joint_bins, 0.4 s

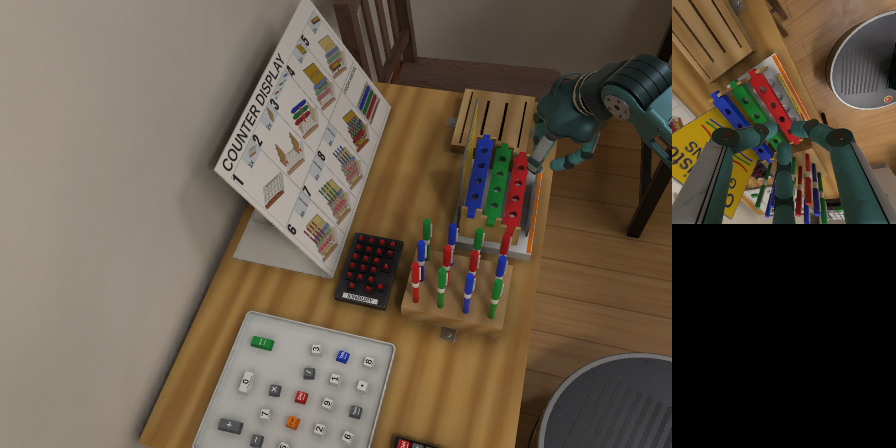R joints 12 -4 117 -14 -69 -148, 433 -87 156, 18 6 -98, -75 65 -10, 20, tips 0 -18 153, 16 9 153, -16 9 152. Torso joints 774. Base. Camera 261 578 936, 40 -41 -82, -81 -58 -11

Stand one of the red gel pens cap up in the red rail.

128 128 127 128 129 128 35 128 128 128 128 128 128 128 128 128 157 128 128 128
